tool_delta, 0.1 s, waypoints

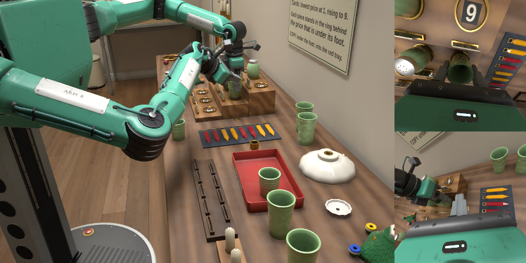R 111 365 1097, 67 53 51, 37 36 -86, 0. L 120 443 1236, 0 100 -1, 13 -1 -99, 54. Base. Camera 1313, -3 46 89, 100 6 0

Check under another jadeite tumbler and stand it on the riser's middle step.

R500499500 L499500506500500500487 B500499500
